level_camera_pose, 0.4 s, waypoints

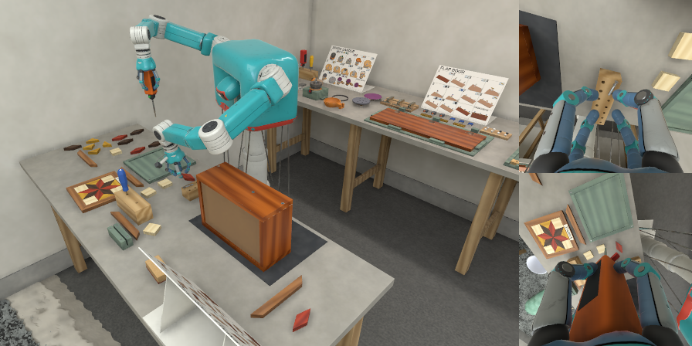R -487 517 1574, 1 100 1, 93 -1 -36, 35, tips 0 -23 122, 24 0 122, 0 25 123, -24 0 122. L -349 818 1344, 14 98 14, -97 17 -20, 31, tips 0 22 123, 22 0 123, 0 -22 123, -22 0 123. Base. Camera 967, -1 52 85, 100 2 0
R378629643501600501593499464035t500500500i500500500m500500500r500500500 L413705586514598514403517480031t500500500i500500500m500500500r500500500 B500500500

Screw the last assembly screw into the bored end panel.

R378629643501600501593499464020t500533477i456499462m500454461r545499461 L408717594518597514402516515032
